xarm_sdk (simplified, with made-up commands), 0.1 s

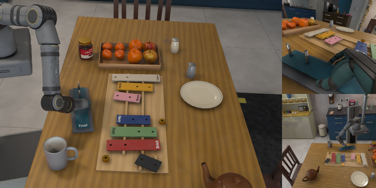R 359 -258 23, 4 59 -80, 100 -6 1, 32, tips 14 8 104, 13 67 105, 5 38 53. Base. Camera 271 -1371 1027, 23 73 -64, 96 -26 5
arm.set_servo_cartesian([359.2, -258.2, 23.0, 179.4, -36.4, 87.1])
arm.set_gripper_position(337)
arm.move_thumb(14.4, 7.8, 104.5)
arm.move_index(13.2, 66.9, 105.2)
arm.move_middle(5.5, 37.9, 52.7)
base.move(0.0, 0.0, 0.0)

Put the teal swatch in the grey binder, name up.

arm.set_servo_cartesian([359.0, -257.4, 21.3, 179.4, -36.4, 87.0])
arm.set_gripper_position(352)
arm.move_thumb(14.4, 6.3, 104.5)
arm.move_index(13.2, 68.4, 105.3)
arm.move_middle(5.5, 37.4, 53.3)
base.move(0.1, 0.1, 0.0)
